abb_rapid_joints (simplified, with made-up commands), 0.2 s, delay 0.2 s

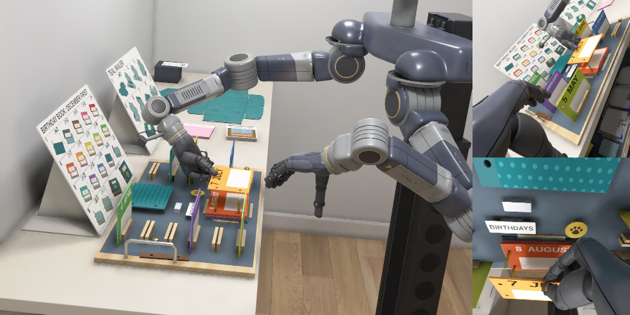R joints 18 78 -101 39 130 -102 77, 474 -63 101, -67 73 -13, -13 -28 -95, 0, tips 15 40 123, 17 51 125, 7 45 63, -10 42 56, -22 42 51. L joints 95 59 -63 104 106 -90 -50, 374 328 206, 14 -22 -97, -54 80 -26, 96, tips 15 12 123, 21 -106 124, 4 -106 125, -13 -107 122, -28 -104 102. Torso joints 560. Base. Camera 835 1600 763, -23 -91 -34, -97 22 7
T_ROB_R: MoveAbsJ [17.7,78.3,-100.8,38.8,129.7,-102.3,76.9], v10, fine, tool0;
T_ROB_R: g_MoveTo 0.0;
T_ROB_R: Set_thumb [14.7,40.0,123.3];
T_ROB_R: Set_index [17.3,51.3,125.1];
T_ROB_R: Set_middle [6.5,44.8,62.9];
T_ROB_R: Set_ring [-10.4,42.5,56.1];
T_ROB_R: Set_little [-22.0,41.5,51.4];
T_ROB_L: MoveAbsJ [95.1,58.8,-62.5,104.1,106.4,-90.3,-50.0], v10, fine, tool0;
T_ROB_L: g_MoveTo 96.0;
T_ROB_L: Set_thumb [15.0,12.0,123.1];
T_ROB_L: Set_index [21.1,-105.7,124.2];
T_ROB_L: Set_middle [4.0,-106.2,125.3];
T_ROB_L: Set_ring [-12.5,-106.9,121.5];
T_ROB_L: Set_little [-28.1,-104.4,102.2];
Set_torso [559.8];
Set_base [0.0,0.0,0.0];

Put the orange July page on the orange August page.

T_ROB_R: MoveAbsJ [15.0,78.0,-101.4,35.1,128.8,-104.0,76.3], v80, fine, tool0;
T_ROB_R: Set_thumb [22.7,63.0,112.3];
T_ROB_R: Set_index [21.6,28.1,112.7];
T_ROB_R: Set_middle [6.5,44.8,62.8];
T_ROB_R: Set_ring [-10.6,42.7,55.8];
T_ROB_R: Set_little [-21.3,40.6,52.0];
T_ROB_L: MoveAbsJ [95.0,58.8,-62.5,104.0,106.4,-90.3,-50.1], v10, fine, tool0;
Set_base [-0.1,0.2,0.0];
